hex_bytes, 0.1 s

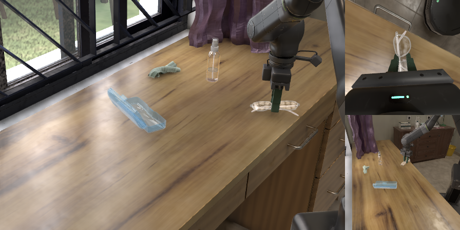R 310 739 1365, 0 100 0, -10 0 -99, 20. Camera 768, 2 50 87, 100 -4 0

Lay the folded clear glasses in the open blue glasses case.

7BF80F7348007FF7B9D35
